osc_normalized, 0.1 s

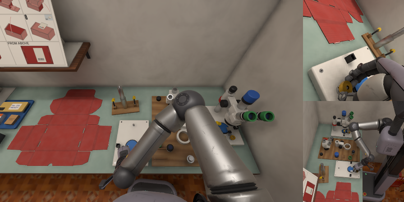R 249 141 48, 0 0 -100, 93 37 0, 18, tips 13 23 105, 20 53 106, 5 53 106, -8 34 56. Base. Camera 124 5 683, 59 5 -81, 8 -100 0

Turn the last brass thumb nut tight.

[0.000, 0.000, 0.000, 0.001, -0.001, -0.213, 0.96, 0.002, 0.036, -0.012, -0.001, -0.019, -0.006, 0.000, -0.014, -0.006, 0.000, 0.000, -0.007, 0.000, 0.000, 0.000]
